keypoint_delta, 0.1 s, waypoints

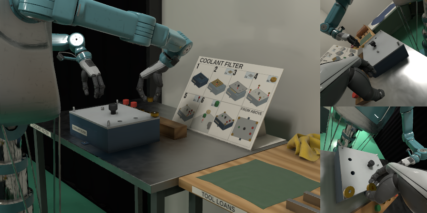R -35 360 1590, 0 100 0, -97 0 25, 21, tips 15 29 124, 24 63 125, 6 67 126. L -275 388 1786, 0 100 0, -74 0 68, 50, tips 15 -14 124, 22 -79 125, 4 -79 125. Base. Camera 511, 0 24 97, 100 0 0

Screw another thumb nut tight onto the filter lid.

R480499475487500510513500490t501513496i499496498m500491496 L500500500497501503504500496t500499500i500500500m500499500 B500500500
